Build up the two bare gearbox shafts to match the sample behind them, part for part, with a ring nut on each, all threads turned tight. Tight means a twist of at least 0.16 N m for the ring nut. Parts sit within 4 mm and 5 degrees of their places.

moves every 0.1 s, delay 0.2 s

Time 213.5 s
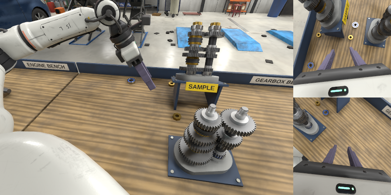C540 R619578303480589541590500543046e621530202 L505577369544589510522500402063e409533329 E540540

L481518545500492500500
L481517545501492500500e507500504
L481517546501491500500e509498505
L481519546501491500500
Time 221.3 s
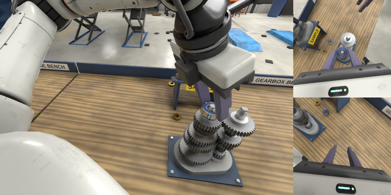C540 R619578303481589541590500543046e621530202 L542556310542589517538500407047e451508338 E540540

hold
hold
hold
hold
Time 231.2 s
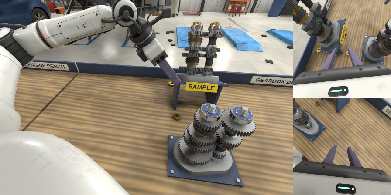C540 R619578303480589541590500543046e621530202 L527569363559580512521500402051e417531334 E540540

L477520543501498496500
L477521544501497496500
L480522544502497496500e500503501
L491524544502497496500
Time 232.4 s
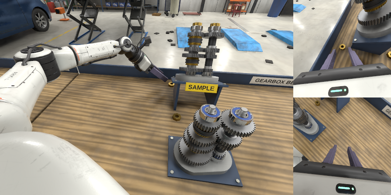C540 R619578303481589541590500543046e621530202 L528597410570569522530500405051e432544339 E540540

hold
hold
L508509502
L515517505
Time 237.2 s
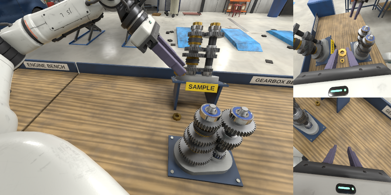C540 R619578303481589541590500543046e621530202 L531550345572569488484500401035e415530333 E540540

L515497448499510499500
L515500450499510500500
L513501458499508500500e516494506
L510501468500506500500e511493504
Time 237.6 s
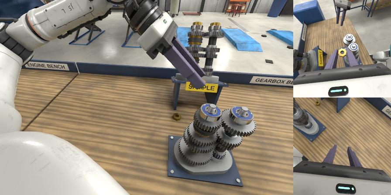C540 R619578303481589541590500543046e621530202 L539547320569568477468500405035e423528336 E540540

L505500483
L501500495
hold
hold
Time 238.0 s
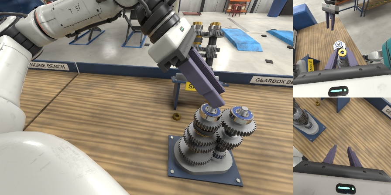C540 R619578303480589541590500543046e621530202 L542547309567569472462500408035e426526337 E540540

hold
L500504501
L500508501
L500509500
L500508500
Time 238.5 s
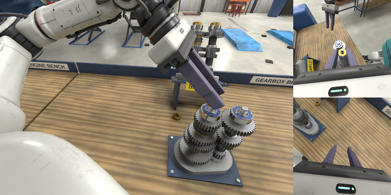C540 R619578303480589541590500543046e621530202 L542548309567569472461500408035e426526337 E540540

L500506500
L500506500
L500503500
hold
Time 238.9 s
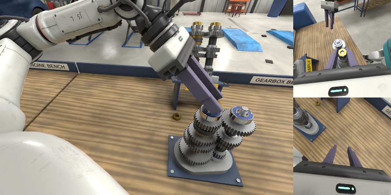C540 R619578303480589541590500543046e621530202 L542551308567569472461500408035e426527337 E540540

hold
L501502500500501500510
L501502500500501500508
L501502500500500500500
hold
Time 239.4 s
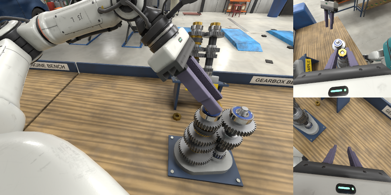C540 R619578303481589541590500543046e621530202 L542552308567568471461500408035e426528337 E540540

L500500500
hold
L500499500502500504500
L499499500504500510500
L500499500506500515500
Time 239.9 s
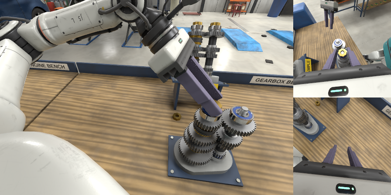C540 R619578303480589541590500543046e621530202 L542552308567568471461500408043e425528337 E540540

L500500500507500517500
L499501500508500517500
L498502501508500517500
L498502501507500517500
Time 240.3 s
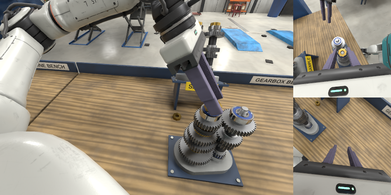C540 R619578303481589541590500543046e621530202 L542552308552582477461499408043e437521339 E540540

L499501501507500516500
L499501500507500516500
L498502500507500516500e533478490
L497503501507500517500
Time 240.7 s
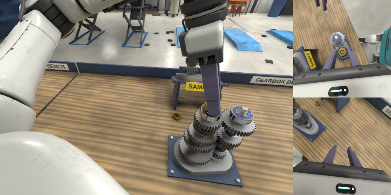C540 R619578303481589541590500543046e621530202 L541552309530595487461500408043e453512339 E540540

L497502502508500517500
L498502501506499513500
L499501500503496506500
L499501500501496501500
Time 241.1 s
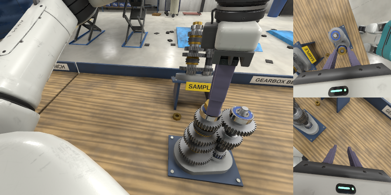C540 R619578303481589541590500543046e621529202 L540553309502600499461500408043e470502333 E540540

hold
hold
hold
L500500500500500500460
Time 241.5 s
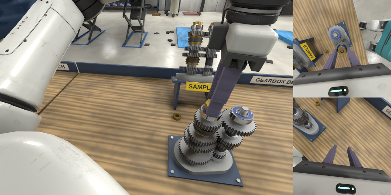C540 R619578303481589541590500543046e621529202 L540554309500600500465500406043e471502333 E540540

L500500500500500500460
L500500500500500500460
hold
L500500500500500500465
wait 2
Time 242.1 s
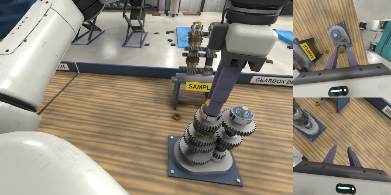C540 R619578303480589541590500543046e621529202 L540554309500600500465500406035e470502333 E540540

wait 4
L500500500500520500500
L500500500499540500500
L500500500499548500500
L500500500500548500500e500500500
L500500500500548500500e499497499
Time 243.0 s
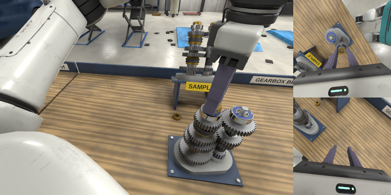C540 R619578303480589541590500543046e621529202 L540554309500600500432500427035e471504333 E540540

L500500499500548500500e500500500
L500500499500549500500e499498499
L499500499500549500500
L499500499500548500500e500500500
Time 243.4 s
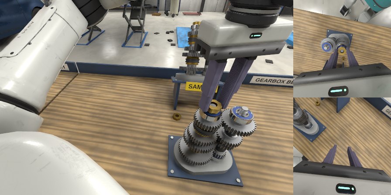C540 R619578303480589541590500543046e621529202 L540554309500600500400500490035e471505334 E540540

L499500499500548500500e498498500
L499500499500548500500
L498500499500549501500e500499500
L498500500500549501500e499497499
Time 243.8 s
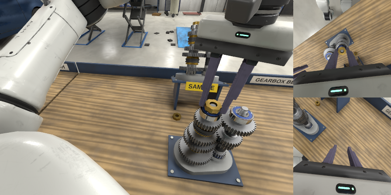C540 R619578303480589541590500543046e621530202 L540554309501600501419500559035e471504334 E540540

L498500500500548501500
L498500500500548501500
L498500500500545501500
L498500500500528501500e501503501
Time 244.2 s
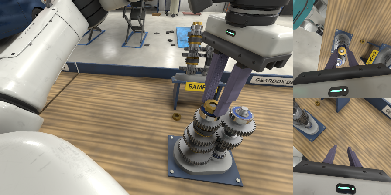C540 R619578303480589541590500543046e621530202 L540554309501600500479500598035e471505334 E540540

L498500501500510501500
hold
hold
L500500500500500500500
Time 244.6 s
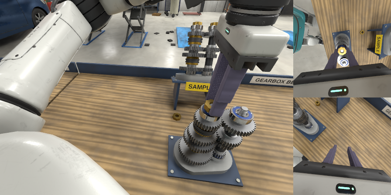C540 R619578303480589541590500543046e621530202 L540554309500600500514500599035e472508335 E540540

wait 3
L500500500500500500510
L500500500500500500509
hold
hold
L500500500500498500500
L499500501500481500500
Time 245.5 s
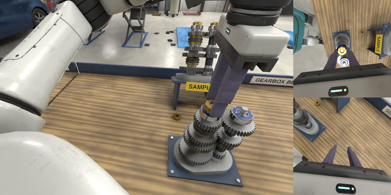C540 R619578303480589541590500543046e621530202 L541554309500600500514500599045e473508335 E540540

L498500501500460500500
L498500500500449501500e495488496
L499500500500447501500
L500499500500447500500
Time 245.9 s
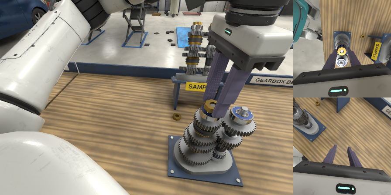C540 R619578303480589541590500543046e621530202 L540554309500600500485500599044e472506334 E540540

L501499500500447499500
L500500500500446500500e495488495
L500500500500446500500
L500500500500447500500
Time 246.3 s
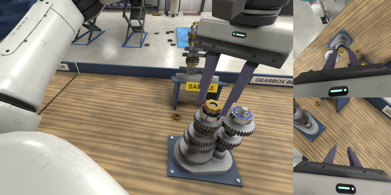C540 R619578303480589541590500543046e621530202 L540554309500600500418500558044e470502333 E540540

L500500500500447500500e495487494
L500500500500447500500
L500500499500447499500
L500500500500446499500e495487492
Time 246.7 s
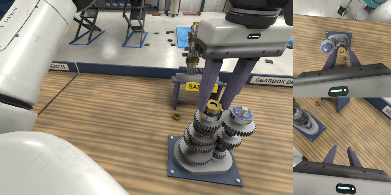C540 R619578303480589541590500543046e621530202 L540554309499600500402499481044e469496330 E540540

L500499500500446500500
L501499500500447500500
L500500500500447500500e497487490
L500500500500447500500
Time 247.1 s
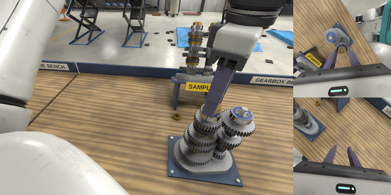C540 R619578303480589541590500543046e621530202 L540554309500600500447500415044e467491327 E540540

L500500500500447499500
L500500500500447499500e497485487
L500500500500447500500
L500499500500447500500
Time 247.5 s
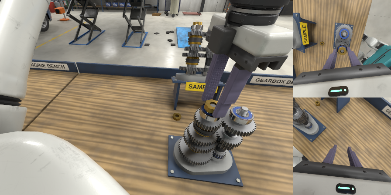C540 R619578303480589541590500543046e621530202 L540554309500600500524500403044e466485322 E540540

L500500500500446500500e500485484
L500500500500446500500
L500500500500447500500e501492490
L500500500500447500500e500499498
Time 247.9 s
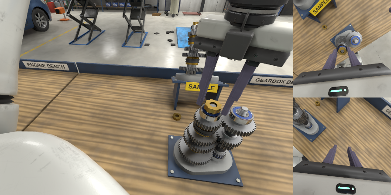C540 R619578303480589541590500543046e621530202 L540554309500600500587500450044e465478316 E540540

L500500500500447500500e500500500
L500500500500447500500e501498499
L500500500500447500500e501499498
L500500500500447500500
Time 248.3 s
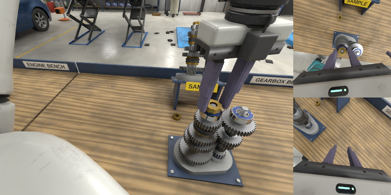C540 R619578303480589541590500543046e621530202 L540554309500600500596500528044e465476313 E540540

L500500500500448500500e502491488
L500499500500464500500
hold
hold
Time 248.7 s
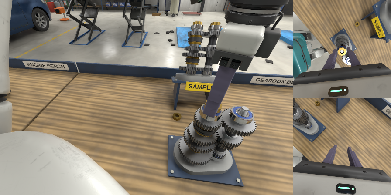C540 R619578303480589541590500543046e621530202 L540554309500600500541499591044e466473309 E540540

L500500500500500500460
L500500500500500500460
L500500500500500500460
hold
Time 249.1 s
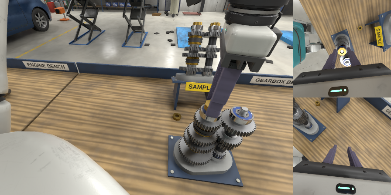C540 R619578303480589541590500543046e621530202 L540554309500600500536500593044e466473309 E540540

L500500500500500500490
L500500500500500500490
L500500500500502500490
L500500500500518500500
L500500500500539500500
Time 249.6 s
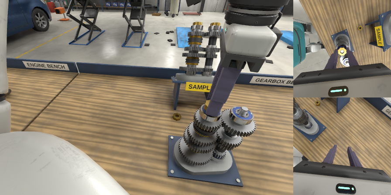C540 R619578303480589541590500543046e621530202 L540554309500600500536500593035e466473309 E540540

L500500500500551500500
L500500500500554500500
L500500500500554500500
L500500500500553500500
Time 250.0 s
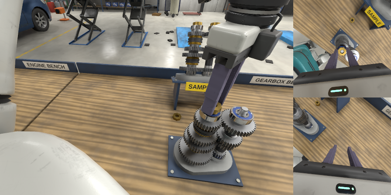C540 R619578303480589541590500543046e621530202 L540554309500600500582500557035e465477314 E540540

L500500500500553500500e501513512
L499500500500554500500
L499500500500554500500
L499500500500554500500
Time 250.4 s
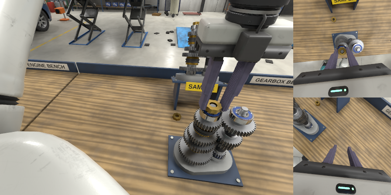C540 R619578303480589541590500543046e621530202 L540554309500600500598500480035e466484321 E540540

L499500500500554500500e503512509
L499500500500553501500
L498500500500553501500
L498501500500554500500
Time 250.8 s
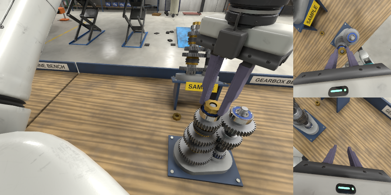C540 R619578303480589541590500543046e621530202 L540554309500600500553500415035e467490326 E540540

L498501500500554500500e503512507
L498501501500554501500
L498501501500554501500
L498501501500553501500
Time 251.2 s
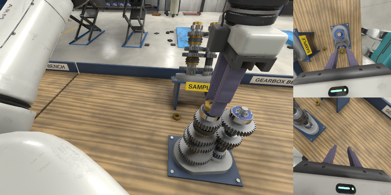C540 R619578303480589541590500543046e621530202 L540554309501600500465500406035e468497331 E540540

L498501501501553501500e504509504
L498501501501554500500
L499501501501554500500
L499500502500554501500
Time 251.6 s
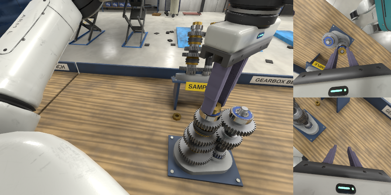C540 R619578303480589541590500543046e621530202 L540554309500600500413500451035e470501332 E540540

L499500502500554501500e504508503
L499501502501553500500e499497499
L499501502501553500500
L499501501501554500500e500498499
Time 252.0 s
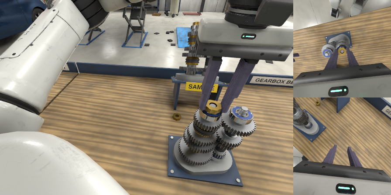C540 R619578303480589541590500543046e621530202 L540554309500600499405500530035e472506334 E540540

L500501501500554500500e500497499
L500501501500554500500
L500500501501554500500
L500500501501552500500e504508502
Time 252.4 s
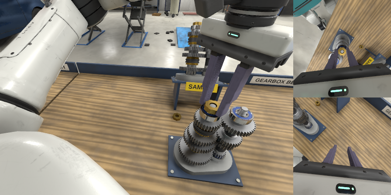C540 R619578303480589541590500543046e621530202 L540554309500600500456500590035e471505334 E540540

L500500501500535500500
L500500501500514500500
hold
hold
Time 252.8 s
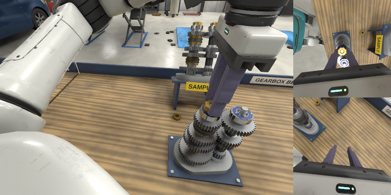C540 R619578303480589541590500543046e621530202 L540554309500600500516500599035e473509335 E540540

L500500501501500500510
L500500501501500500508
hold
hold
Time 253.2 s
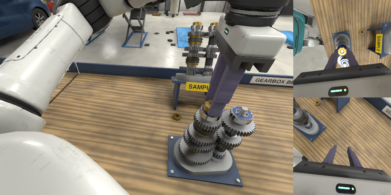C540 R619578303481589541590500543046e621530202 L540554309500600500517500598036e473509335 E540540

L500500499500491500500
L500500499500470500500
L500500500500453500500
L500500500500448500500e495488496
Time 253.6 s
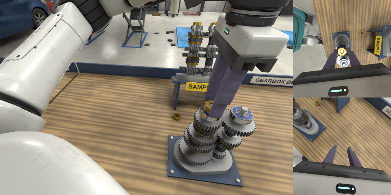C540 R619578303480589541590500543046e621530202 L540554309500600500506500600043e473508335 E540540

L500500500500447500500
L500500500500446499500
L500500500499446499500e495489496
L500500500499447500500
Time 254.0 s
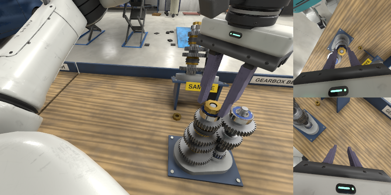C540 R619578303480589541590500543046e621530202 L540554309500600501433499575043e471504333 E540540

L500500499500447500500
L500500499500446500500e496488494
L500500500500446500500
L500499501500447500500
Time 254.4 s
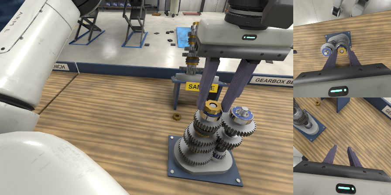C540 R619578303480589541590500543046e621530202 L540554309500600500400500493043e469498331 E540540

L500500500500447500500e496487493
L500500500500446500500
L500500499500446499500
L500500500500447499500e496486491
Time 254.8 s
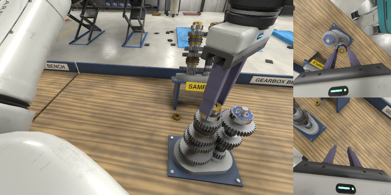C540 R619578303480589541590500543046e621530202 L540554309499600500429500430043e468494329 E540540

L500500501500447500500
L500499500500446500500
L500500499500446500500e498486488
L500500500500447500500
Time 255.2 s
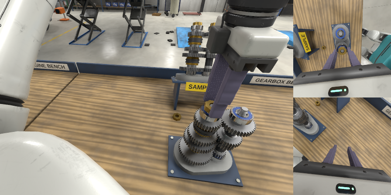C540 R619578303480589541590500543046e621530202 L540555309500600500502500400043e466488325 E540540

L500500500500447500500
L500500500500446500500e499485485
L500500500500446500500
L500499500500447500500
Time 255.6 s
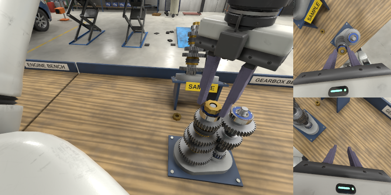C540 R619578303480589541590500543046e621530202 L540554309500600500574500432043e466483320 E540540

L500499500500447500500
L500500500500447500500e501493492
L500500500500447500500e501499498
L500500500500446500500e500501501
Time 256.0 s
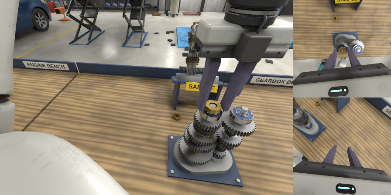C540 R619578303480589541590500543046e621530202 L540554309500600500600500507043e465476313 E540540

L500500500500446500500
L500500500500447500500
L500500500500455500500
L500500500500475500500
